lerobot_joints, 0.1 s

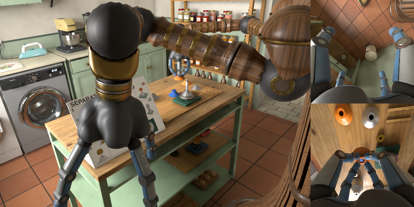R joints 69 91 -92 98 90 -88 -80, 669 -486 964, 1 -1 -100, -32 95 -1, 25, tips 0 -23 178, 22 0 178, 1 22 178, -23 0 179. L joints -5 106 74 122 -103 -95 -48, 373 636 1157, 13 7 -99, -30 -95 -10, 195, tips 0 110 179, 110 0 179, 0 -110 179, -110 0 179. Torso joints 280. Base. Camera 119 910 1491, 42 -79 -44, -89 -45 -6
{"right_j1.pos": 69.0, "right_j2.pos": 90.7, "right_j3.pos": -91.6, "right_j4.pos": 97.6, "right_j5.pos": 89.5, "right_j6.pos": -87.9, "right_j7.pos": -80.1, "right_grip.pos": 13, "right_thumb_x.pos": 0.0, "right_thumb_y.pos": -22.8, "right_thumb_z.pos": 178.5, "right_index_x.pos": 21.6, "right_index_y.pos": -0.5, "right_index_z.pos": 178.4, "right_middle_x.pos": 0.7, "right_middle_y.pos": 22.0, "right_middle_z.pos": 178.3, "right_ring_x.pos": -23.0, "right_ring_y.pos": 0.5, "right_ring_z.pos": 178.9, "left_j1.pos": -4.6, "left_j2.pos": 105.9, "left_j3.pos": 74.2, "left_j4.pos": 122.5, "left_j5.pos": -103.3, "left_j6.pos": -94.9, "left_j7.pos": -47.9, "left_grip.pos": 100, "left_thumb_x.pos": 0.0, "left_thumb_y.pos": 109.8, "left_thumb_z.pos": 178.8, "left_index_x.pos": 109.8, "left_index_y.pos": 0.0, "left_index_z.pos": 178.8, "left_middle_x.pos": 0.0, "left_middle_y.pos": -109.8, "left_middle_z.pos": 178.8, "left_ring_x.pos": -109.8, "left_ring_y.pos": 0.0, "left_ring_z.pos": 178.8, "t1.pos": 280.4, "forward.pos": 0.0, "left.pos": 0.0, "turn_left.pos": 0.0}

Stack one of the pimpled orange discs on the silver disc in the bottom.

{"right_j1.pos": 70.0, "right_j2.pos": 92.7, "right_j3.pos": -89.3, "right_j4.pos": 103.4, "right_j5.pos": 92.6, "right_j6.pos": -90.0, "right_j7.pos": -75.3, "right_grip.pos": 5, "right_thumb_x.pos": 0.0, "right_thumb_y.pos": -14.5, "right_thumb_z.pos": 174.0, "right_index_x.pos": 8.3, "right_index_y.pos": -0.3, "right_index_z.pos": 171.8, "right_middle_x.pos": -0.4, "right_middle_y.pos": 9.7, "right_middle_z.pos": 171.9, "right_ring_x.pos": -9.4, "right_ring_y.pos": 0.3, "right_ring_z.pos": 172.3, "left_j1.pos": -4.6, "left_j2.pos": 105.9, "left_j3.pos": 74.1, "left_j4.pos": 122.4, "left_j5.pos": -103.4, "left_j6.pos": -94.9, "left_j7.pos": -47.9, "left_grip.pos": 100, "left_thumb_x.pos": 0.0, "left_thumb_y.pos": 109.8, "left_thumb_z.pos": 178.8, "left_index_x.pos": 109.9, "left_index_y.pos": 0.0, "left_index_z.pos": 178.8, "left_middle_x.pos": 0.0, "left_middle_y.pos": -109.9, "left_middle_z.pos": 178.8, "left_ring_x.pos": -109.9, "left_ring_y.pos": 0.0, "left_ring_z.pos": 178.8, "t1.pos": 279.9, "forward.pos": 0.0, "left.pos": 0.0, "turn_left.pos": 0.0}
